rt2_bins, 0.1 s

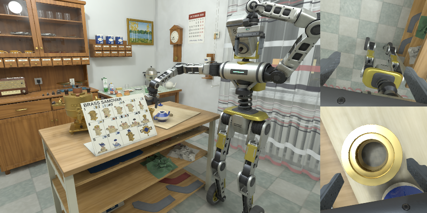R 423 -552 102, 1 -29 -96, -100 -3 0, 110. L 307 147 528, 0 0 -100, 0 -100 0, 110. Base. Camera 1271 652 524, -60 -76 -27, -78 62 -1

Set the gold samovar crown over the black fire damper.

0 128 126 122 128 128 128 0 128 128 128 128 128 128 0 128 128 128
